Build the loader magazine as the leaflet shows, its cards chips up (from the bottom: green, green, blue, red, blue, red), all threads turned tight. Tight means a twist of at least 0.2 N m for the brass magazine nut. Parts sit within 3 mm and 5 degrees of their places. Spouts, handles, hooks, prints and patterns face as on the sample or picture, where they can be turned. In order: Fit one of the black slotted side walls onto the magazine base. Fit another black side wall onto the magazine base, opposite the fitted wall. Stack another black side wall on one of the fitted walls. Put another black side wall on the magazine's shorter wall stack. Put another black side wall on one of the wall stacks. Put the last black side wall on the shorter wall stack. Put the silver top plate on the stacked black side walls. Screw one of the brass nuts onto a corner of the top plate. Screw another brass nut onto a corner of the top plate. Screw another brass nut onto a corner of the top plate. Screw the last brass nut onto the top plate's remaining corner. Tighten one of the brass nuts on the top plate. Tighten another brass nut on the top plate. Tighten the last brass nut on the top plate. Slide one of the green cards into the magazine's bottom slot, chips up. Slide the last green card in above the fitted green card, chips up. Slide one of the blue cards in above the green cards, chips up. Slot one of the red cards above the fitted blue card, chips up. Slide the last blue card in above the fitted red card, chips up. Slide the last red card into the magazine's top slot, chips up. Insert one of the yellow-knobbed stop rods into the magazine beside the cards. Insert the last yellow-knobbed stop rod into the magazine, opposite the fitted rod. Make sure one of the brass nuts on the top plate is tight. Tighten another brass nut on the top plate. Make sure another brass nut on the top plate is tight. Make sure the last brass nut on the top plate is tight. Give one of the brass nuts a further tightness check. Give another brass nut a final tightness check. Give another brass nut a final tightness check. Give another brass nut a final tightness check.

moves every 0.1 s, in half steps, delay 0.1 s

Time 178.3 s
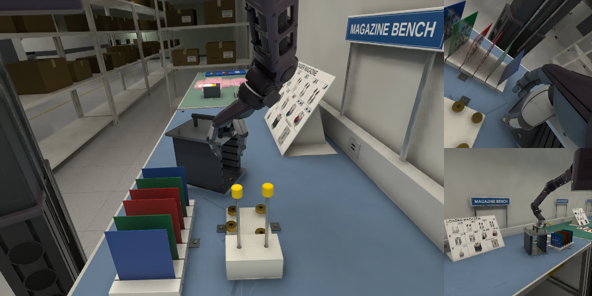C525 R501565374501600499405501531035t513515605i520563605m505564606r492534556l482533551e503473331

R500574497501590498500
R500572500503588500500
R498570499503584500500
R498560499503572500500
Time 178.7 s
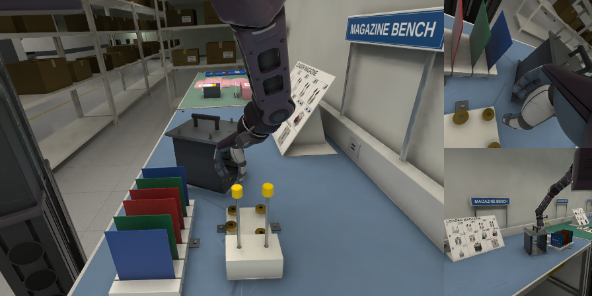C525 R502579372500600499438501578035t513515605i520563605m505564606r492534556l482533551e497482326

R497546500501556498500
R497528503500534500500
hold
hold
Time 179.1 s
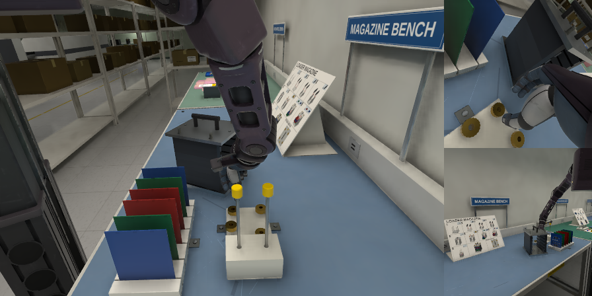C525 R502587372500600499467500594035t513515605i520563605m505564606r492534556l482533551e493487324

R499498504501500498500
R499498502
hold
hold
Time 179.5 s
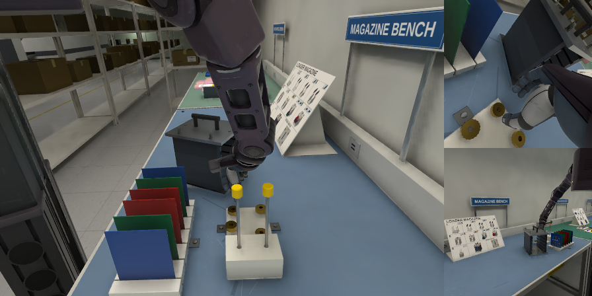C525 R502587372500600500467500594035t513515605i520563605m505564606r492534556l482533551e493487324

R497514503
R497528503
R497546503
R497552503
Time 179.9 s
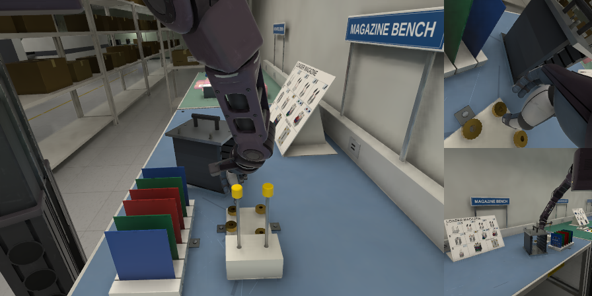C525 R502591372500600500467500594035t513515605i520563605m505564606r492534556l482533551e491491326

R497550503
R499538502
R499522502
hold
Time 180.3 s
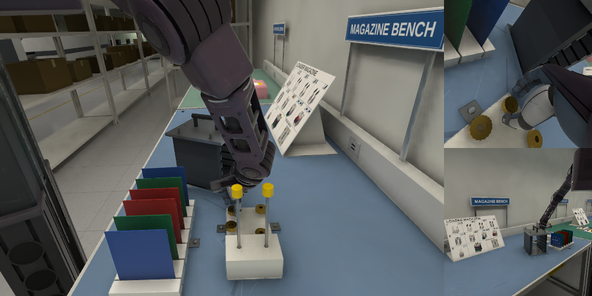C525 R502599372500600500467500594035t513515605i520563605m505564606r492534556l482533551e489498331

hold
hold
Rt500506500i500496501m500494500
hold
Ri500496501m500494500
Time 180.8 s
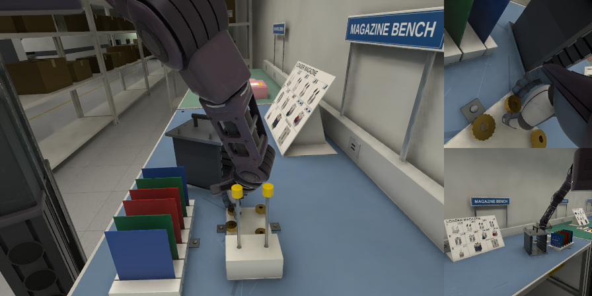C525 R501600372500600500467500594030t513518605i520562605m505561606r492534556l482533551e488498331

Rt500505500i500494500m500494500
Rt500505500i500493500m500494500
Rt500500499i500493499m500499499
Rt500503499i500498499m500497499
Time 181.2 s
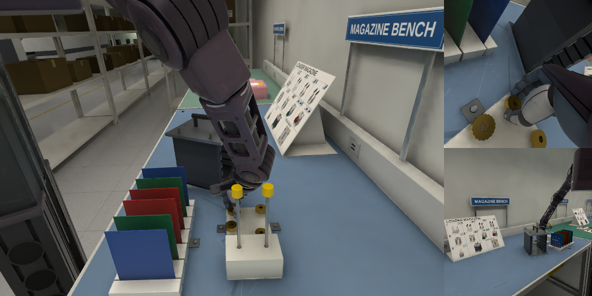C525 R501600372500600500467500594021t513521605i520555606m505555606r492534556l482533551e489498331

Rt501512497i499496498m500494497r500500499l500500499
Rt502520495i499493498m500491497r500500497l501500498
Rt501518495
Rt501516495l501500498
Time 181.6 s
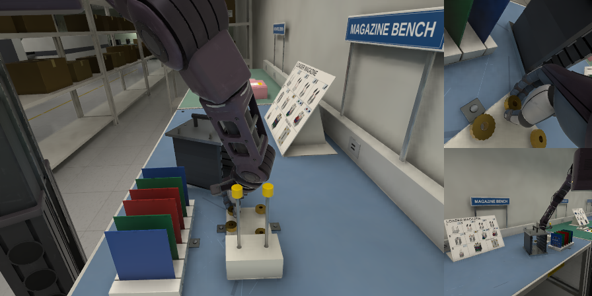C525 R502600372500600500467500594019t513522605i520555605m506555606r492534554l482533549e488498331

Rr500500498l501500498
Rt501515496r500500498
Rr500500498l500500498
hold
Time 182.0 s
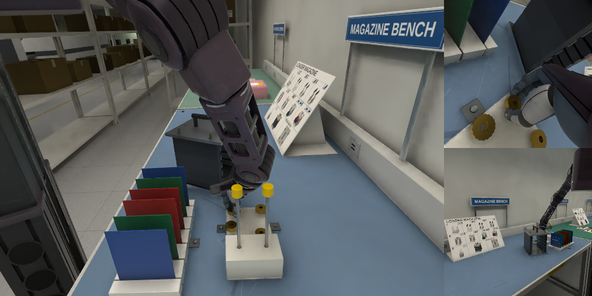C525 R501600372500600500467500594019t513523604i520555606m506555606r492534552l483533547e488498331

Rr499500498l500500498
hold
Rr500500498l500500498
R500498500
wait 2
R500480503t502516496r500501499l500501499
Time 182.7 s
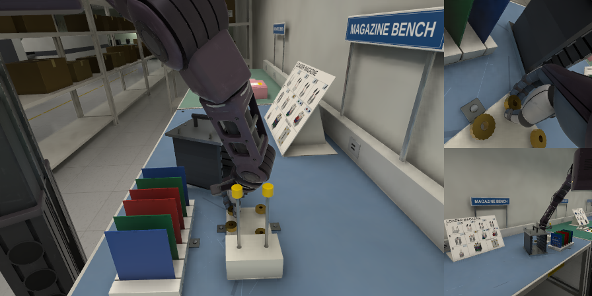C525 R502600372500600500467500594019t513522604i520555606m506555606r492534549l482533544e489498331

R500456503500498500500
R500426503500496500500
R497404503500490500500
R498384509500480500500t502517495i498492498r499501499l500501500
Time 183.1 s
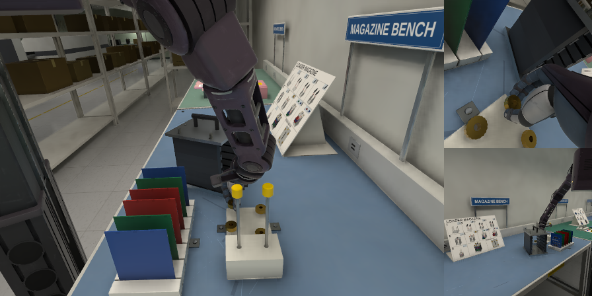C525 R502591372500600500465500594019t513522605i520555606m506555606r492534548l482534543e493487325

R497376513500472500500t502519494i498490497m499490496
R499370517499464502500t502521493m499489496
R499370517499460502500i499489496m499489495r500501500
R499374523499458502500
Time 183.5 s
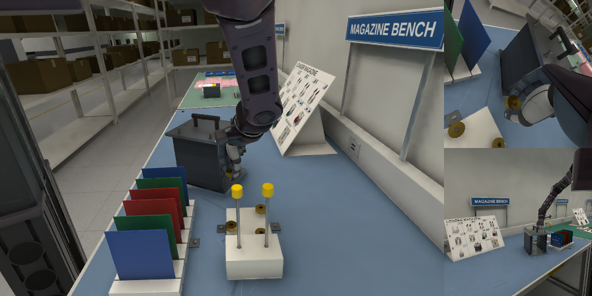C525 R502567375501600500448500586019t514523605i520555606m505554606r491535547l482535543e498469320

R499378533499456502500e517436504
R501392558499452502500
R503414583499450502500
R505450609499452502500
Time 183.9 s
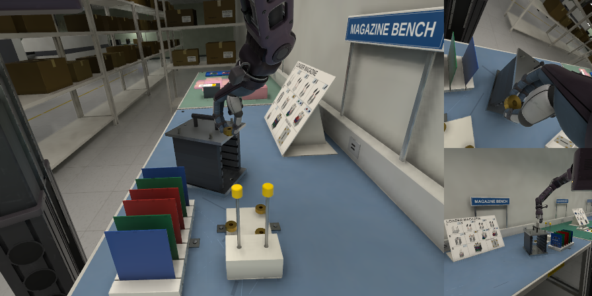C525 R502546382501600500426500567018t514522605i521554605m505554605r492536547l482535543e503459324

R506484623500454500500
R507510629500458500500
R505522624500460500500t501522492m500490496
R503528618500462500500
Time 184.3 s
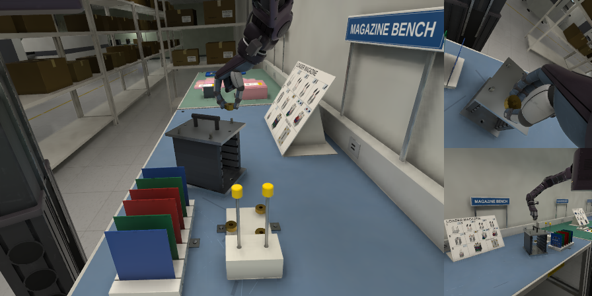C525 R503543404500600499409500542018t514522605i521554605m505554605r492536547l482535543e511463349

R502532606501466498500
R498532577501476498500
R498530546501486498500
R499518517500494500500
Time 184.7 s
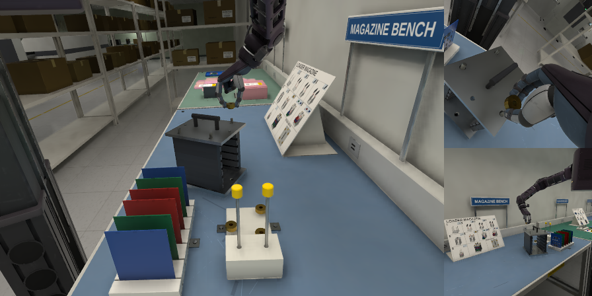C525 R504549423500600500403500523018t513523604i521554605m505554605r492536547l482535543e510470369

hold
R497500500
R497500500501500498500
hold
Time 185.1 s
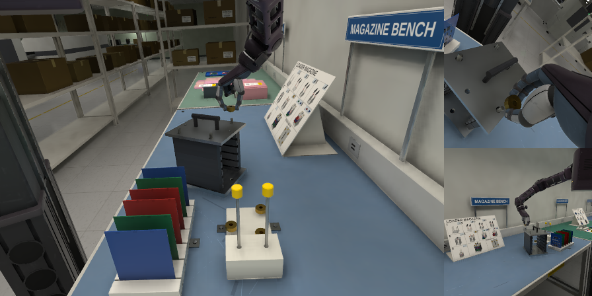C525 R504551424500600500402500522018t513523604i521554605m505554605r492536547l482535543e510471370

hold
R498512499
R500526497501502498500
R500530497
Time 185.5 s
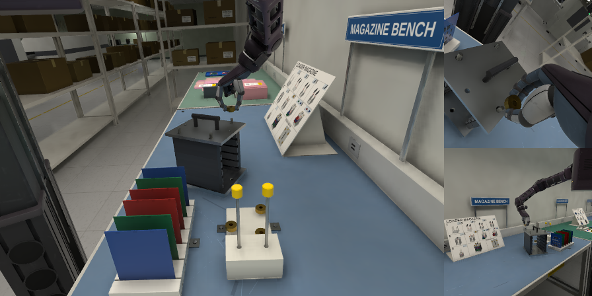C525 R504553423500600500402500522018t513523604i521554605m505554605r492536547l482535543e509472370

R498522499
hold
Rt503521493
R497500500
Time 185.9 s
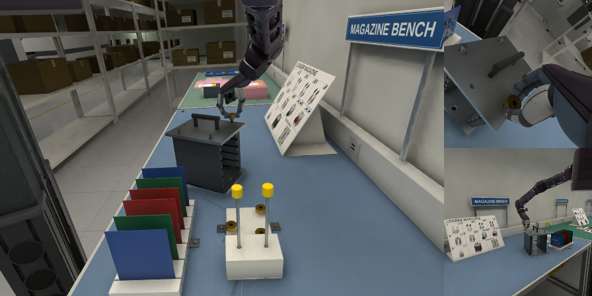C525 R504556423501600501403500523018t513523604i521554605m505554605r492536547l482535543e508474371

hold
hold
hold
hold
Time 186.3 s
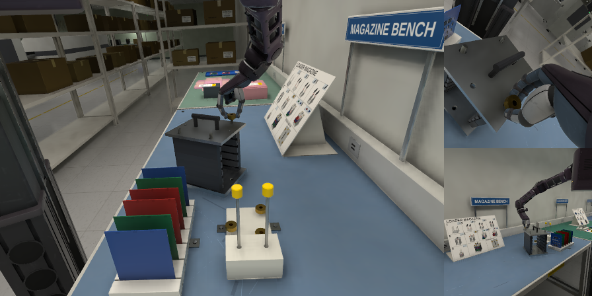C525 R504557423501600501403500523018t514523604i521554605m505554605r492536547l482535543e508474371

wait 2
R497502500
R497508500
R496510502
R497510500
R497506500
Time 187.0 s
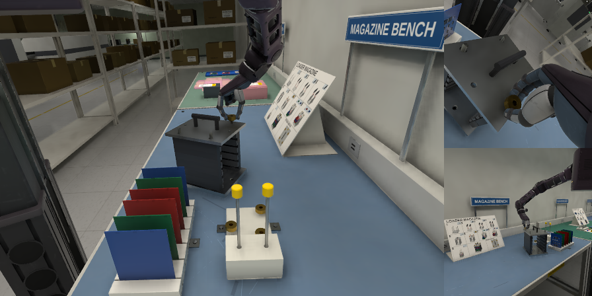C525 R504558423501600501403500523018t514523604i521554605m505554605r492536547l482535543e508476371

hold
hold
hold
R497500500498522499500t502519494m500491497
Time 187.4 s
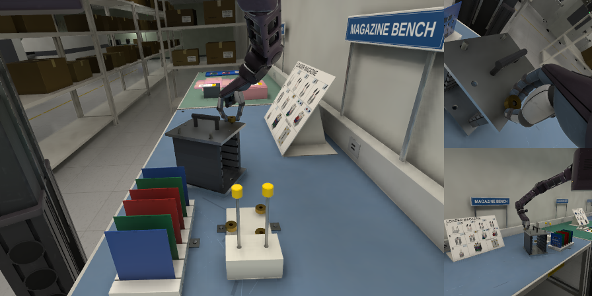C525 R504559423501600501403500523018t513523604i521554605m505554605r492536547l482535543e508476371

R497500500497546500500t502517494i498491497m500492497
R497500500499580502500t502516495m500493497
R498500499500602500500t502515496i498492498m499493498e509476427
R498500499501618498500i498493498
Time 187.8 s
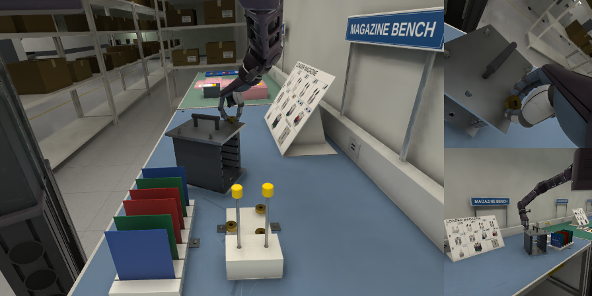C525 R504559423501600499421501562019t513522604i520554605m506555606r492536547l482535543e509474362

R498500499501616498500t503514496
R497500500502596501500
R497500500502572501500
R496498502502556501500e509448545
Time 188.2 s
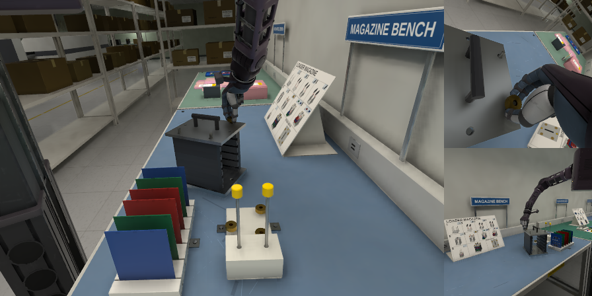C525 R504559423500600500474500597019t513523604i520555605m505555606r492536547l482535543e512464359

R497498500500550500500t502513497e505466531
R497500500498558499500i499493498m500494497
R497500500498580499500e499508502
R497498500501602498500m500494498e494538479
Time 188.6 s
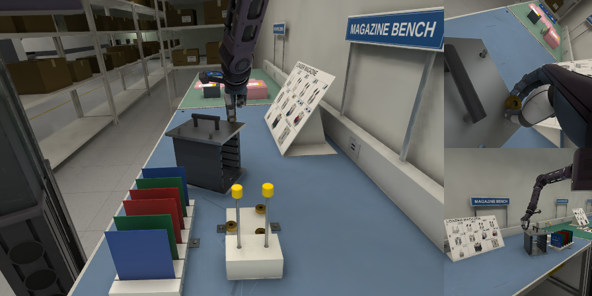C525 R504559423500600500513500599019t513522605i520554605m505554605r492536547l482535543e512460364

R498500499500616500500e486574454
R497500497500620500500e477598459
R498500496497622500500
R497500497498620499500
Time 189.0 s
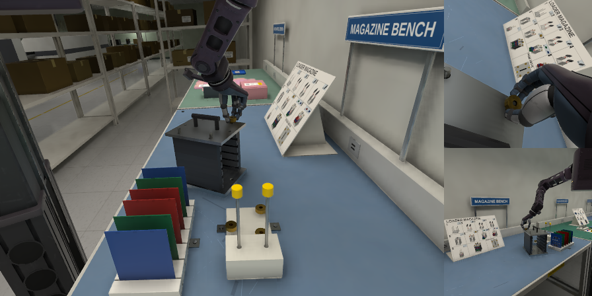C525 R504559423500600500578500563019t513523605i520555605m505555606r492536547l482535543e509475359

R496502499500608500500e485540561
R494502500500598500500e500474615
R496502499501596498500e501426657
R497500500500608497500t501511497i498490497m500492497e487424659
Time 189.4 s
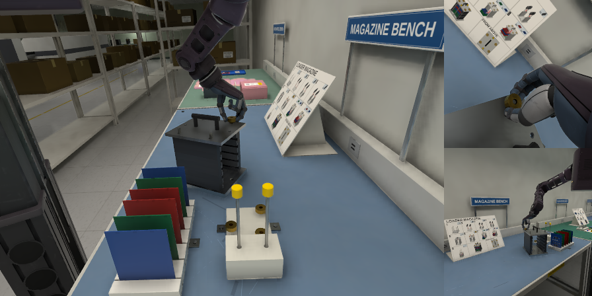C525 R504559423499600500600501501019t514524604i520556606m505556606r492536547l482535543e508473377

R497500500500606497500e475454620
R497498500498590499500e475478579
R497498497500560500500
Re493498518
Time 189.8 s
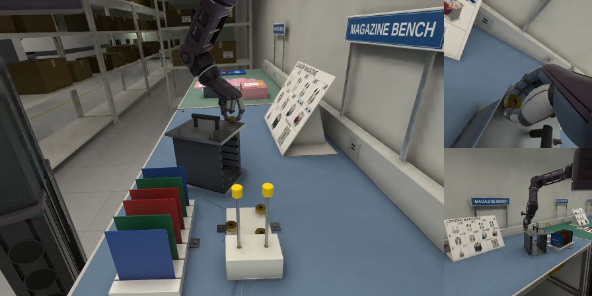C525 R504559423501600500584499446019t514523605i520556605m505555606r492536547l482535543e504467394

R496500499t499509498i499493499m500496499
Rt498510497
R496500499500500500500t498512496i499493498m500496498
Rt499509497i499494498m500496498
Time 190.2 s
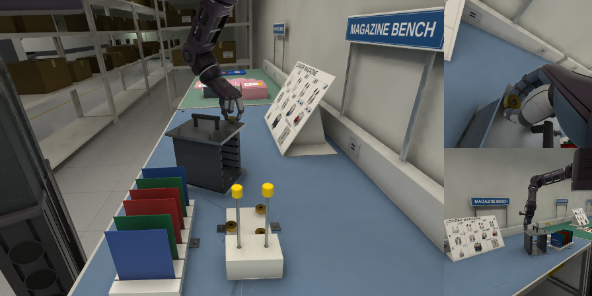C525 R504559423501600500582500442019t514522604i520555606m505555606r492536547l482535543e503467395

R497500500t500503500i499498500m500499500
Rt500499500i500501500m500501500
Rt500497500i500503500m500503500
Rt500495500i500505500m500505500
Rt499494500i500506500m500507500r500500501l500500501
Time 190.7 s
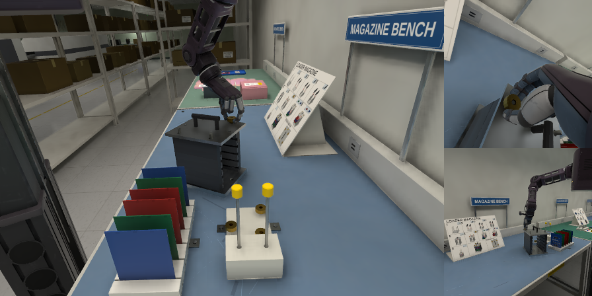C525 R504559423500600500582500442024t514520604i520558606m505557606r492536547l482535543e503467395

Rt499497500i500504500m500505500r500498505l500498504
Rt499500500i500501499m500502499r500499504l500499504
R499500502500496500500t499501500l500499502
R499500502500476500500r500500502l500500501
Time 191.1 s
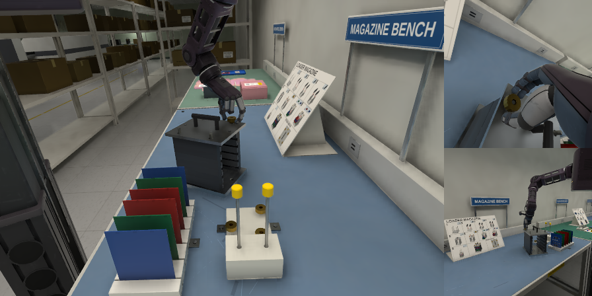C525 R504559423500600500582500443033t513516605i520562605m506562605r492535551l482533547e503467395

R497498500498450499500l500500501
R497498500500418500500r500500502e518496460
R497498500500392500500r500500502l501500501e526498435
R498500499500376500500l501500501e532502406
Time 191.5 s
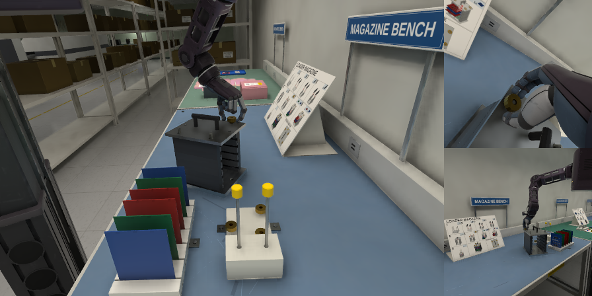C525 R504559423500600500597500477032t513517605i520562605m506562605r492534553l481533548e506466388

R498500499500372500500l500500501e529506388
R497500500500374500500r500500501l500500501e524512366
R497498500500372500500l500500501e514512365
R499498502501370498500r500499501
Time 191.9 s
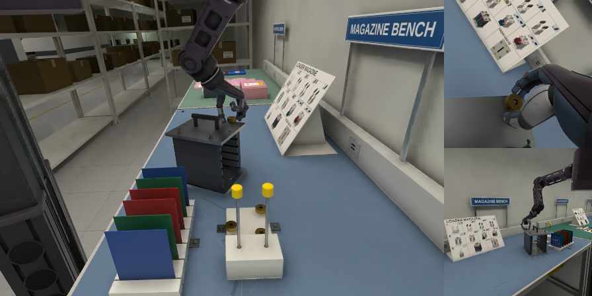C525 R504559423500600499584501555032t513517605i520562605m506562605r492534555l482533549e511468367

R499498502503368500500
R499498502502370501500
R499498502499370502500
R500498500500370500500
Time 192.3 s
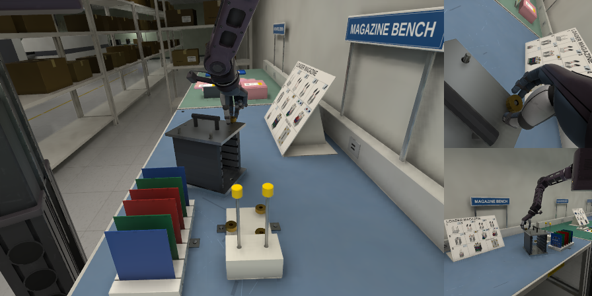C525 R504559423501600500515500599032t513517605i520562605m506562605r492533556l482533549e512462361

R500498500500372500500
R499498502500372500500e494526535
R496498502499374502500e489546538
R498500499497374500500
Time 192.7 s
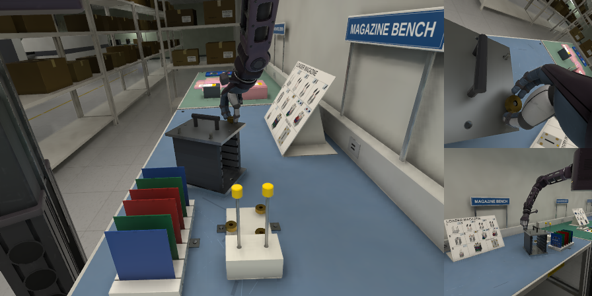C525 R504559423501600501436500576032t513517605i520562605m506562605r492533556l482533549e511466367

R498500496497374500500
R497498500497374500500
R495498503497372500500
R493498502497370500500
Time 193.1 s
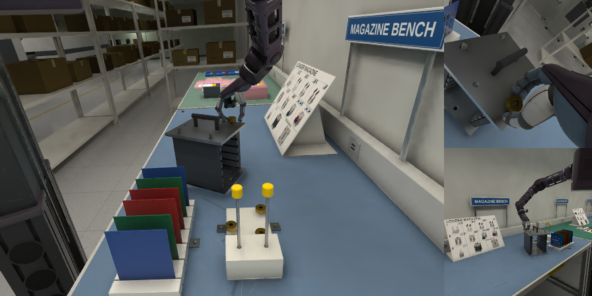C525 R505559423501600500400500505032t513517605i520562605m506562605r492533556l482533549e507472383

R494498500498372499500
R496498499498370499500
R497498500498372499500
R496500502497372500500
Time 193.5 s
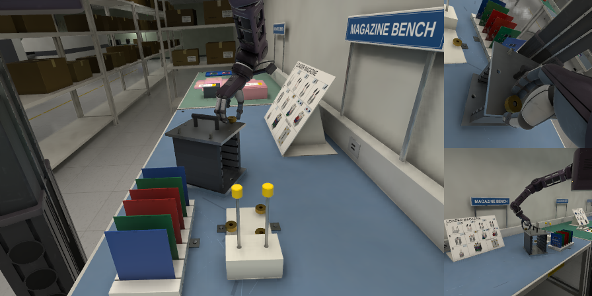C525 R504559423501600500430501429032t513517605i520562605m506562605r492533556l482533549e501471397

R496500502497372500500
R497498500498372499500
R496498499500378500500
R496498499500396500500e502472507
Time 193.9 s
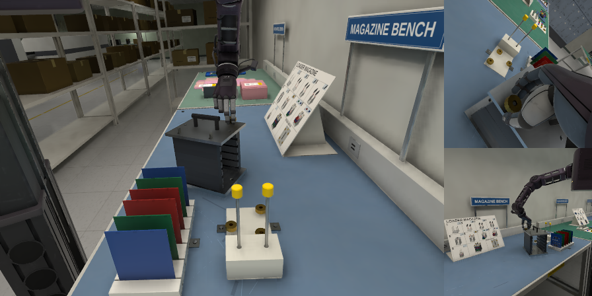C525 R505559423501600500506500400032t513517605i520562605m506562605r492533556l482533549e499465403

R497498500500422500500
R497498500500456500500
hold
R497500500
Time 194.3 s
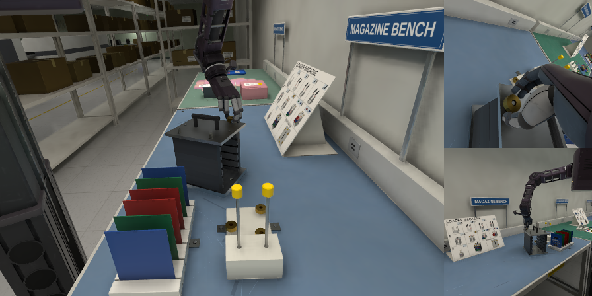C525 R504559423500600500550500413032t513517605i520562605m506562605r492533556l482533549e499463404

hold
hold
R499500502t500505500i500496500m500495500
R500500503
Rt500505500i500496500m500495500
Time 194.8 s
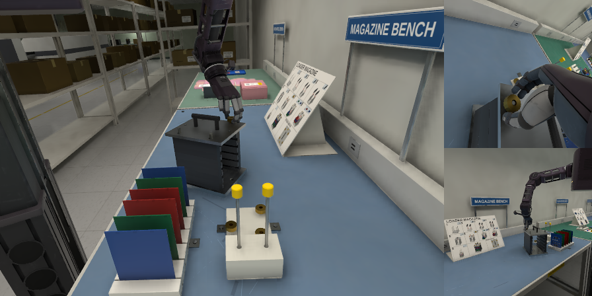C525 R504559423500600500550500413028t513519605i520560605m506559605r492533556l482533549e499463404

R499498502501504498500t500505500i500496500m500495500
R497498500501522498500t500499500m500495500
R497500500500548500500t500499500i500496501m500501500
R499500502500584500500t500504499i499500500m500498499
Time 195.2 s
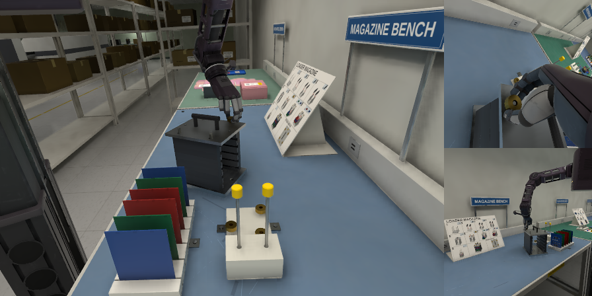C525 R505559423501600500543500410023t513520605i520556605m506556606r492533556l482533549e499464403

R499500502500608500500t501509498i499499499m500496498r500500499
R497500500500624500500t501513497i499496498m499494498r500500497l501500498e501530483
R497500500500626500500t502513497i499494499m499493498
R497498500500628500500i499495499e510518472
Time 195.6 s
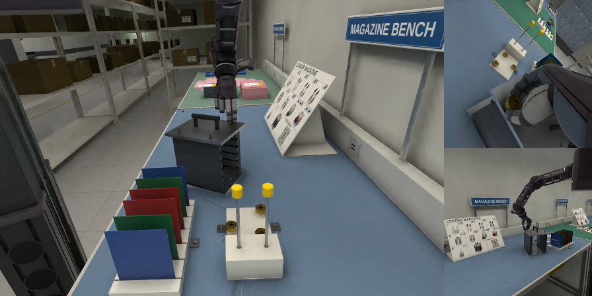C525 R505559423500600500475500403021t512522604i520556605m505556605r492533554l482533548e500470400

R497498500501628498500r500500498l500500498
R497498500501628498500i499494498r500500498
R497498500503626500500r500500498l500500498
R497498500502626501500
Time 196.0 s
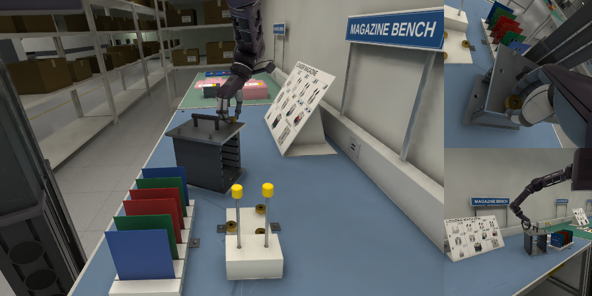C525 R505559423501600499411501454020t512523604i520556605m505556605r492533551l482533546e504473389

R497498500502626501500r500500498l500501498
R499498502500628500500e526492389
R497498503501628498500
R497498503501626498500t501511497r500501498l500501499
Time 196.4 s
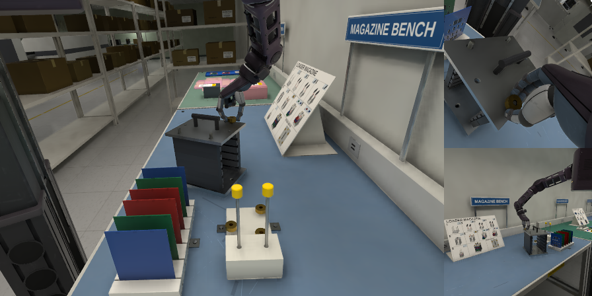C525 R505559423500600499406501535020t513523604i520556605m505556605r492533549l482534544e509471370

R497498500501626498500
R497498503503628500500
R496498505503630500500
R498496506504628501500e508452528
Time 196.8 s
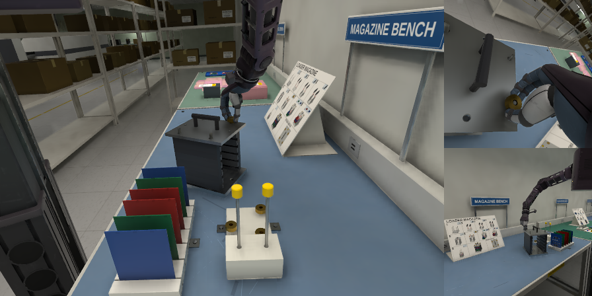C525 R504559423501600499462501593020t512522604i520556605m505555605r492534548l482535543e512463361

R499496504503628500500t501513497i500496499r500501499l500500499e503484515
R499498502498628499500e494536482
R497500500498628499500e485576462
R497500500498626499500e473606464
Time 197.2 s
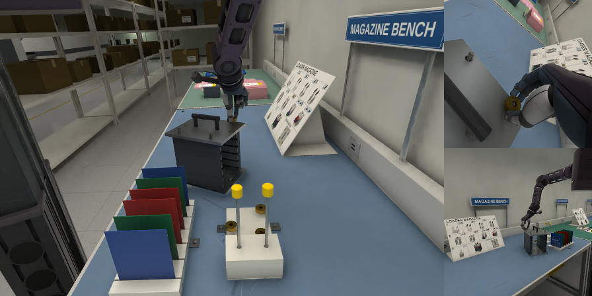C525 R505559423500600501544499590020t511521605i520554605m505554605r492535547l482535543e511466361

R497500500498624499500t503514496m500496498r499501500
R497500500499616502500e476572532
R493500505499604502500e492514587
R495502506500602500500e501450645
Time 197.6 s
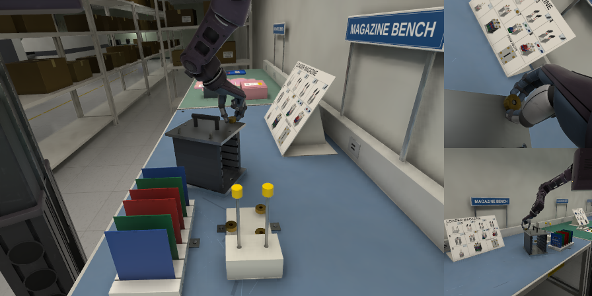C525 R504559423500600500595500533019t511523604i521556605m505555605r491536547l481535542e507480365

R499500504500610497500t503511498i498494499m500494498e493418672
R502498504500612497500e480432648
R500496506498598499500e476464597
R499496504500570500500e482486553
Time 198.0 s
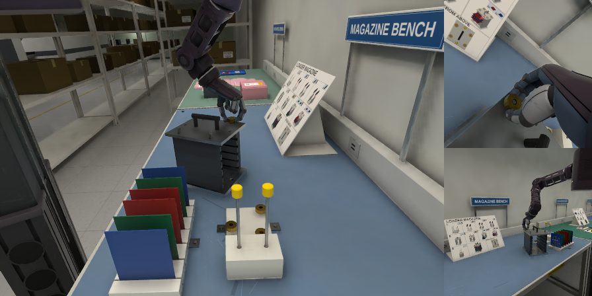C525 R504559423500600500594500465020t511522605i520556605m505554605r491536547l481535542e505468391

R500498503500538500500
hold
R499498504
hold
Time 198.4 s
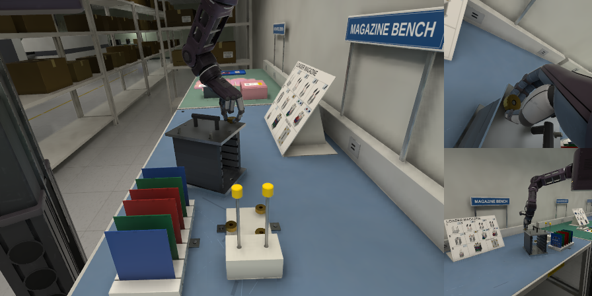C525 R504559423501600500583499444020t511522605i519556605m505554605r491536547l481535542e504468394

Rt503511497i500496499m500497499
Rt501505499i500498500m500499500
Rt500499500i500501500m500501500
Rt500497500i499503500m500503500
Rt500495500i499505500m500504500
Rt501495500i500505500m500506500r500500502l500499503
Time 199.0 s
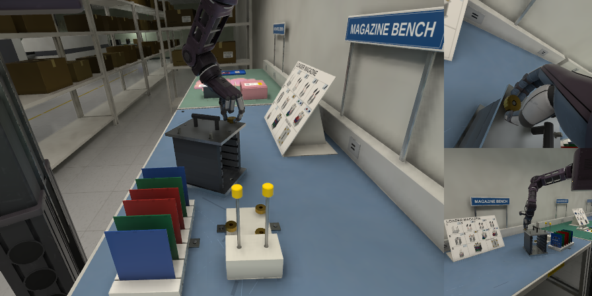C525 R505559423501600500583499444026t511519605i519559605m505557605r491536547l481535542e504468394

Rt501497500i501503500r500499503l500499502
Rt501499500r500498506l501498505
Rm501501500l501499502
R497500500500482500500t501501500r500500503
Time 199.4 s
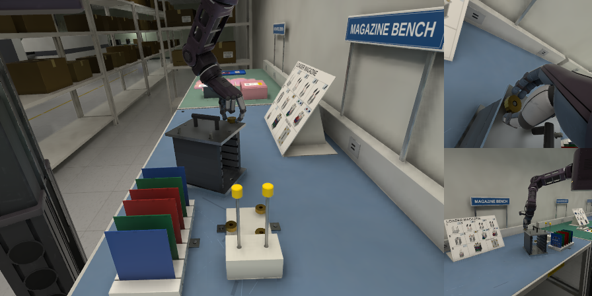C525 R505559423500600500583500444033t512516605i520562605m505562605r491534552l482533547e504468394

R497500500500458500500r500500502l500500501
R498500499500422500500e516490469
R498500499500394500500r500500502e526500435
R498498499500378500500l500500501e531510401
